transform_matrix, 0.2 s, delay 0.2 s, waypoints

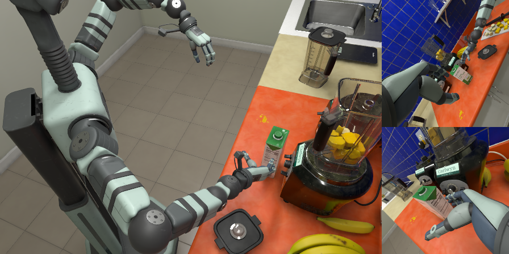R 554 -304 172, 47 84 -29, 80 -54 -27, 81, tips 13 -10 103, 18 89 104, 3 90 105, -11 90 102. L 495 10 387, 8 -23 -97, -38 89 -25, 43, tips 12 -12 105, 20 -68 105, 5 -68 105, -8 -34 56. Camera 173 -771 955, 21 65 -73, 93 -37 -6
right matrix: 0.383 0.797 0.467 0.554 0.103 -0.540 0.836 -0.304 0.918 -0.272 -0.289 0.172; gripper: 0.081; thumb: 0.013 -0.010 0.103; index: 0.018 0.089 0.104; middle: 0.003 0.090 0.105; ring: -0.011 0.090 0.102
left matrix: -0.921 -0.382 0.083 0.495 -0.390 0.891 -0.234 0.010 0.015 -0.247 -0.969 0.387; gripper: 0.043; thumb: 0.012 -0.012 0.105; index: 0.020 -0.068 0.105; middle: 0.005 -0.068 0.105; ring: -0.008 -0.034 0.056

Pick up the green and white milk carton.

right matrix: 0.150 0.741 0.655 0.560 0.016 -0.664 0.747 -0.310 0.989 -0.102 -0.111 0.119
left matrix: -0.921 -0.380 0.083 0.496 -0.388 0.891 -0.234 0.010 0.015 -0.248 -0.969 0.383; gripper: 0.044; thumb: 0.012 -0.011 0.105; ring: -0.009 -0.034 0.056
